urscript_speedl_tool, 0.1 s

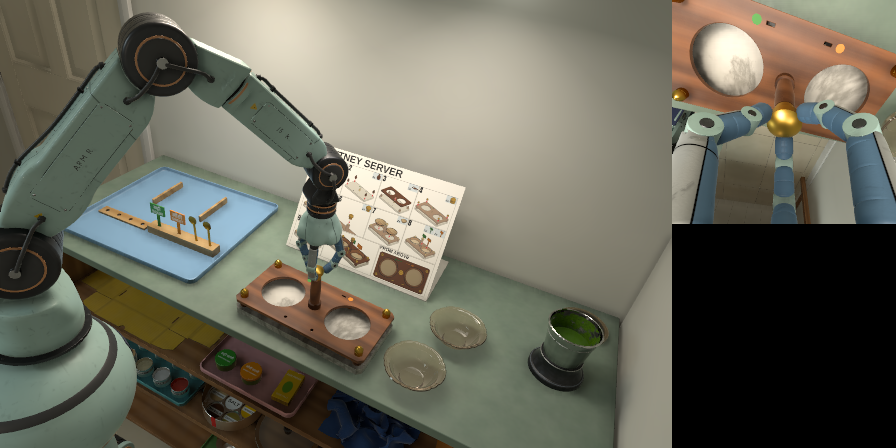R 9 676 813, -1 100 0, 72 0 -69, 26, tips 0 -21 146, 18 11 146, -18 10 146. Base. Camera 831, 4 56 83, 100 -7 0

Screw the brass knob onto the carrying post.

speedl(in_tool([0.005, -0.008, 0.002, 0.01, 0.01, 2.01]), a=5)
rq_move(235)
set_thumb([0.000, 0.000, 0.000])
set_index([0.000, 0.000, 0.000])
set_middle([0.000, 0.000, 0.000])
set_base([0.000, 0.000, 0.00])
